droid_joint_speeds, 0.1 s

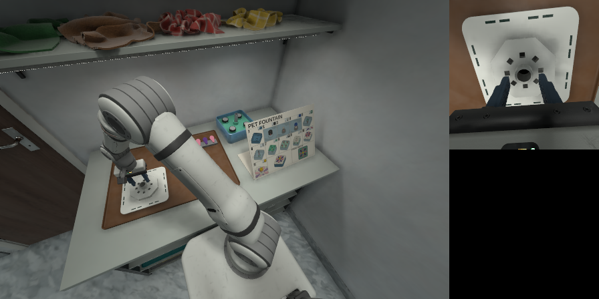R joints -36 36 102 1 42 40, 499 321 75, 0 1 -100, 8 100 1, 48. Torso joints 516. Base. Camera -4 117 707, 61 -28 -74, -41 -91 0

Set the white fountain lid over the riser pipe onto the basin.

[0.00, 0.11, 0.05, 0.00, -0.16, 0.00, 0.56, 0.000, 0.000, 0.000, 0.00]
